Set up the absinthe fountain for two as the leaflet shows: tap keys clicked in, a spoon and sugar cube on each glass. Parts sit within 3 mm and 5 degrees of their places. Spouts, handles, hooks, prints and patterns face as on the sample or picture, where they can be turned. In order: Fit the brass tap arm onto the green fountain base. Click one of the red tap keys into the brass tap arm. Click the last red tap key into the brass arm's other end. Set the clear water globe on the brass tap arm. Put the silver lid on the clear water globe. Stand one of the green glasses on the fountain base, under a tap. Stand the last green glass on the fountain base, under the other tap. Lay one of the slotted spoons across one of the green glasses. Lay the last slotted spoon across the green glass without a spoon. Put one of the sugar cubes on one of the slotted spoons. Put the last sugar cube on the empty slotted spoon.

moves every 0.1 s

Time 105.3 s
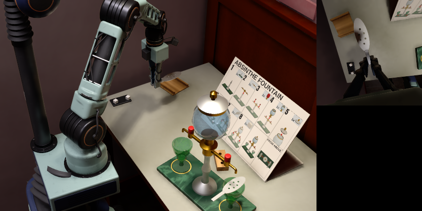C540 R492775609502600502561501421010e469662536

B488469500
B487467500
B486465500
B486463500
B486462500
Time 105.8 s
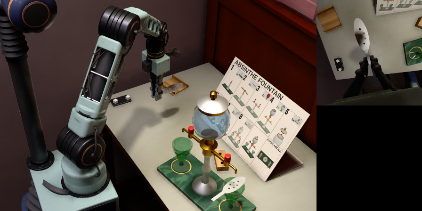C540 R494775589502600502561501421010e470662517

B486462500
B485461500
B485461500
B485462499
B486463499
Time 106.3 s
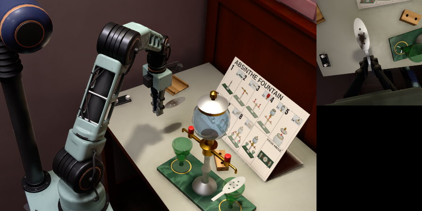C540 R496775566502600502561501421010e472662494

B486464500
B487466500
B488467500
B489470500
B490473500
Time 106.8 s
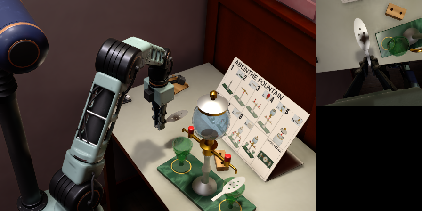C540 R497775547502600502561501421010e473662475

B490476500
B492479500
B493482500
B494485500
B496489500
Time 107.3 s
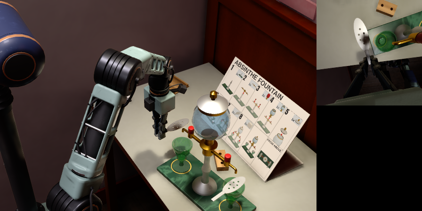C540 R498775536502600502561501421010e474662463

B498493500
hold
hold
hold
hold
hold
